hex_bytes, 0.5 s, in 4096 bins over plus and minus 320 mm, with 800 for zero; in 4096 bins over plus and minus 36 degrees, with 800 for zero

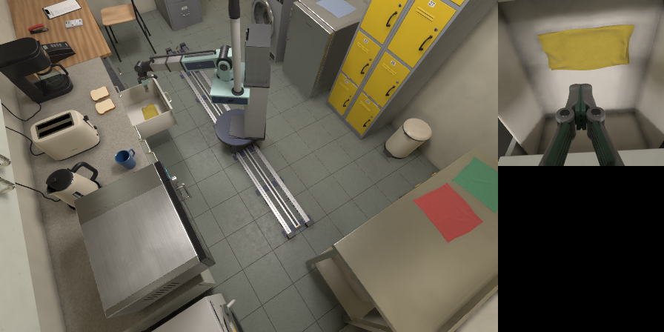R -838 1502 1468, -13 99 -8, 47 0 -88, 0. Base. Camera 2154, 1 89 45, 100 -1 0

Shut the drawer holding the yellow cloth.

A3E80C74D7DA47A7BDFFF800800800
